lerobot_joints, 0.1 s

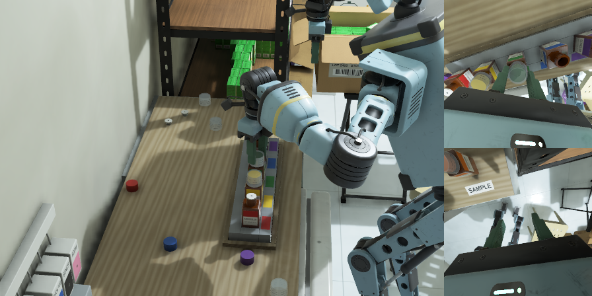R joints 139 15 -91 106 -69 89 -119, 398 -4 180, -1 0 -100, 50 -86 0, 56. L joints 120 109 -77 129 98 -102 20, 275 499 127, -1 1 -100, -1 -100 -1, 37. Torso joints 386. Base. Camera -514 1706 1102, 50 -67 -55, -80 -59 -1
{"right_j1.pos": 139.3, "right_j2.pos": 15.3, "right_j3.pos": -90.8, "right_j4.pos": 106.5, "right_j5.pos": -69.1, "right_j6.pos": 89.0, "right_j7.pos": -119.4, "right_grip.pos": 51, "left_j1.pos": 120.2, "left_j2.pos": 109.5, "left_j3.pos": -77.5, "left_j4.pos": 129.3, "left_j5.pos": 98.4, "left_j6.pos": -101.7, "left_j7.pos": 20.1, "left_grip.pos": 34, "t1.pos": 386.0, "forward.pos": 0.0, "left.pos": 0.0, "turn_left.pos": 0.0}

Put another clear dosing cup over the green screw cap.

{"right_j1.pos": 139.4, "right_j2.pos": 15.3, "right_j3.pos": -90.8, "right_j4.pos": 106.4, "right_j5.pos": -69.1, "right_j6.pos": 89.0, "right_j7.pos": -119.4, "right_grip.pos": 51, "left_j1.pos": 120.2, "left_j2.pos": 109.5, "left_j3.pos": -77.5, "left_j4.pos": 129.3, "left_j5.pos": 98.4, "left_j6.pos": -101.7, "left_j7.pos": 20.1, "left_grip.pos": 47, "t1.pos": 386.0, "forward.pos": -0.1, "left.pos": 0.0, "turn_left.pos": 0.0}
